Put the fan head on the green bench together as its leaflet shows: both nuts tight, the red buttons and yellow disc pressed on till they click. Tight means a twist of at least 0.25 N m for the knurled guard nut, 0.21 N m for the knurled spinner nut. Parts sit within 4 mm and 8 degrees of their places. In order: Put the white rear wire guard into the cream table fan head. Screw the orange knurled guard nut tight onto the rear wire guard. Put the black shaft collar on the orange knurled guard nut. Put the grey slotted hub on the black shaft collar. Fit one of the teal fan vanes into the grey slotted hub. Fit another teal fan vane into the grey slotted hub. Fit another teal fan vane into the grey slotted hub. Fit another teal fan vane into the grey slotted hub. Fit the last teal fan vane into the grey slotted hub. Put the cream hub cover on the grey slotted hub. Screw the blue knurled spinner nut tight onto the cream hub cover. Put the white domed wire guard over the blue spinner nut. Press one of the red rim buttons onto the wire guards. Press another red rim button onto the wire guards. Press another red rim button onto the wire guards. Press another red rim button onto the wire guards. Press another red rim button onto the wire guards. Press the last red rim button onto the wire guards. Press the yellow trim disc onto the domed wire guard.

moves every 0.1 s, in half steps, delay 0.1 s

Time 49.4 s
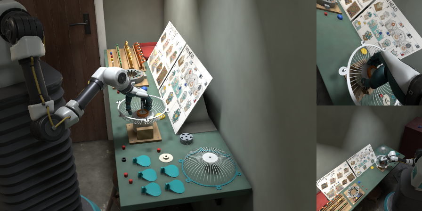C530 R476683556501600501574499567055t518514624i521583625m505585626r488587622l472585609e401659487

R544502451m499494499r500496500
R551498487i499495500m499494499r500499500
R550496525i499494500m500499500
R510496543i500498500
R467496538
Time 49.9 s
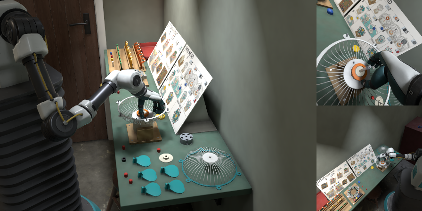C530 R489684552500600500574500567058t514509624i521582625m504582625r488582621l472585609e414651478

R456496542i500501500
R463496547t509508501
R453496524t509512501
R443498485t505513500
R473498456t501504500
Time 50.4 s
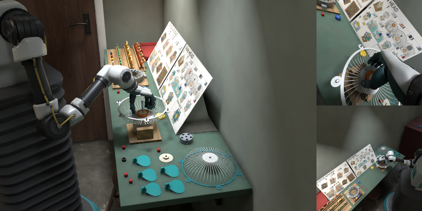C530 R477684560500600500574500567055t517512624i521582625m504582625r488582622l472585609e403662495

R515498448t498499500
R540502445t497497500
R545502450t498497500r500497500
R552500485i499496500m499495499
R550496525i499495500m500499500
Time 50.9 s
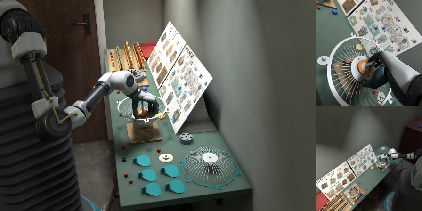C530 R484684548500600500574500567057t515512624i521585625m504583625r488583622l472585609e411648472

R510496543r500501500
R467496538
R456496542i500501500r500501500
R462496549t508508501i500501500
R451496525t510512501
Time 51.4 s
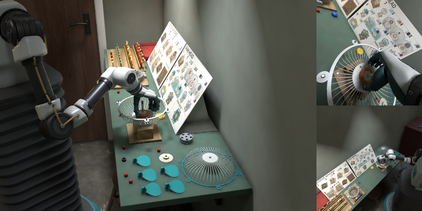C530 R482684558500600499574500567066t507501623i521582625m504582625r488583622l472585609e408659488

R441496486t509514500
R473498456t502504500
R518498447t498499500
R543502444t497497500r499497500
R544504447497500501500r499497500
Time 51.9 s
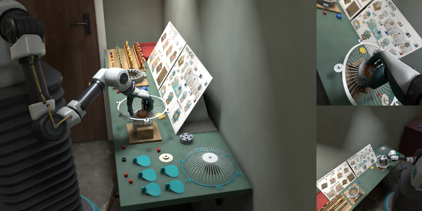C530 R478683553500600500574499567058t517513624i521584625m505588626r488584622l472585609e404656481

R527500477498490499500i499496500m499494499r500499500
R508496512500480500500i499494500m499499500
R491496531500476500500i500496500
R479496530500476500500i500498500
R482496516501484498500i500501500
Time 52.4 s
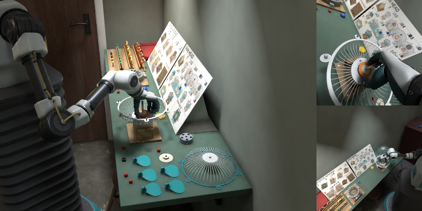C530 R482684553500600500563500577055t515512624i521581625m504582625r488583621l472585609e413648473

Ri500501500
hold
hold
hold
hold
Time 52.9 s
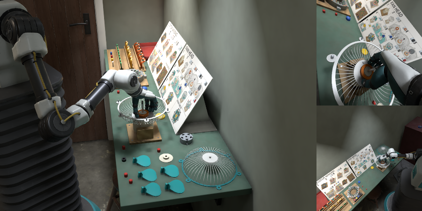C530 R481684554500600500560500580056t515512624i521582625m504582625r488583621l472585609e413649474

Rt500505500i500495500m500495500r500495500l500496500
hold
Ri500495500m500495500r500495500l500496500
R496498498500502500500t499499500i500495500m500495500r500495500l500496500
R496498498500512500500i501500500m500495500r500495500l500496500
R496498500500522500500t500501500m501500500r500495500l500494500
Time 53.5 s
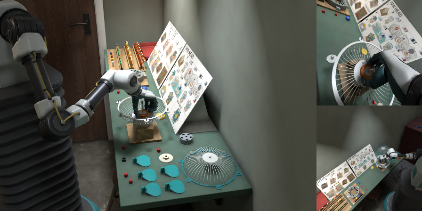C530 R481684554500600500561500579048t515514624i521577625m504577626r488576622l472579609e413649475

R496498498500526500500t501513499i500494499m501497499
R496498498498528499500t502525495i499487498m500494498
R496498498498528499500t502531492i499483497m500490497
R498498499500526500500
R499498497500526500500t505530492i499482496m500487497r500498500l500498500
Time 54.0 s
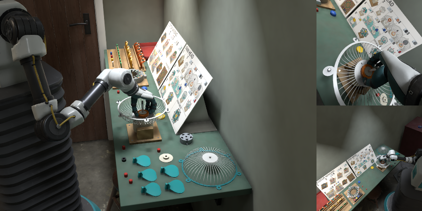C530 R481684554500600500578500562044t513518624i522576625m504578626r488572622l472574609e406657483

R499498497498526499500
R499498497498520499500t507530492i498482496m500486497
R499498497500514500500
R499498497500512500500
R499498497498512499500t509530492
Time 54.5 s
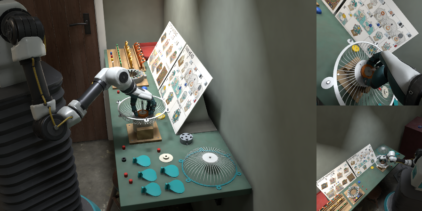C530 R481684554500600501588500548043t511518624i523576625m504577626r488570621l472572609e401661490

R499498497498510499500
R496498498500498500500
Rt511530491
R498498499
hold
